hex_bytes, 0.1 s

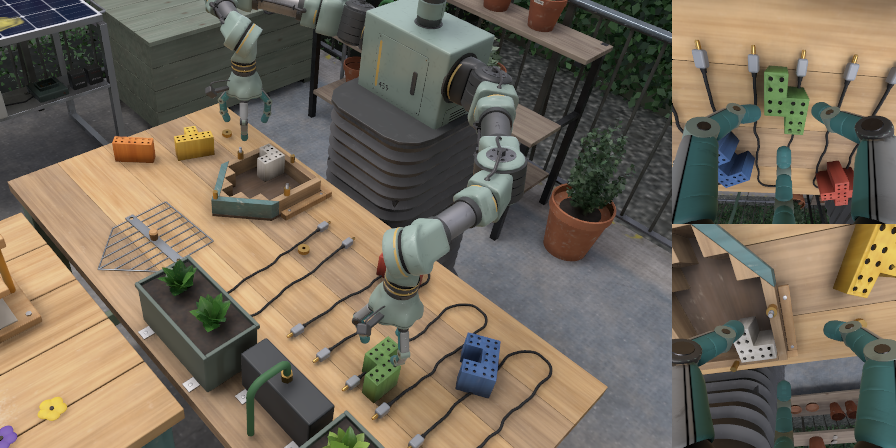R -160 911 1383, 1 100 0, -7 0 100, 92, tips 0 -54 147, 47 27 146, -47 27 147. L 172 931 724, 0 100 1, -98 0 21, 60, tips 0 41 147, 31 -18 147, -31 -18 147. Base. Camera 1053, 5 67 74, 100 -8 0

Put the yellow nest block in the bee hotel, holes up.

86480F8028038009DB58E8008008008008008008008008008037F881D7FE7FD7F4956800800800800800800800800800800800800
